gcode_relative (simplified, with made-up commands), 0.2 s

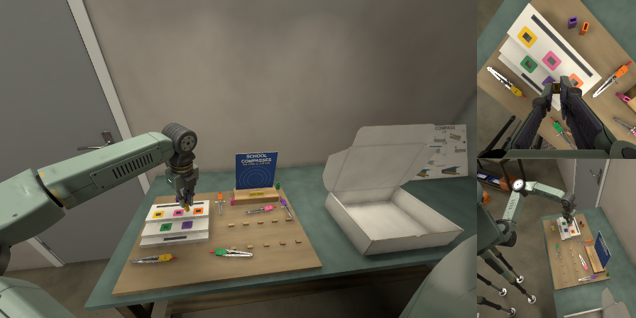R 676 -99 153, 12 7 -99, 31 -95 -3, 12. Base. Camera 233 -47 562, 73 -45 -51, -52 -85 0

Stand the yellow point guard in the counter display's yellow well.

G91 G1 X24.0 Y31.0 Z-0.3 A1.4 B-1.3 C12.1 S8.4
